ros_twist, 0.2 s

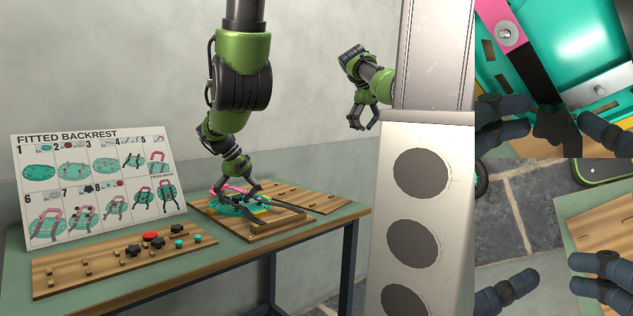R 307 -426 251, 0 0 -100, 15 99 0, 23, tips 0 -20 129, 12 20 131, -12 20 131. L 438 9 42, 0 1 -100, -54 -84 -1, 37, tips 0 28 129, 12 -27 130, -12 -26 130. Base. Camera -286 511 355, 81 -56 -19, -57 -82 0

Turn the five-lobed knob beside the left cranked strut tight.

right_twist: {linear: {x: 0.000, y: 0.000, z: 0.000}, angular: {x: 0.00, y: 0.00, z: 0.00}}
right_gripper: {position: 0.023}
right_thumb: {thumb_x: 0.000, thumb_y: 0.000, thumb_z: 0.000}
right_index: {index_x: 0.000, index_y: 0.000, index_z: 0.000}
right_middle: {middle_x: 0.000, middle_y: 0.000, middle_z: 0.000}
left_twist: {linear: {x: 0.001, y: -0.002, z: 0.000}, angular: {x: -0.01, y: 0.00, z: 2.11}}
left_gripper: {position: 0.037}
left_thumb: {thumb_x: 0.000, thumb_y: 0.000, thumb_z: 0.000}
left_index: {index_x: 0.000, index_y: 0.000, index_z: 0.000}
left_middle: {middle_x: 0.000, middle_y: 0.000, middle_z: 0.000}
cmd_vel: {linear: {x: 0.000, y: 0.000}, angular: {z: 0.00}}
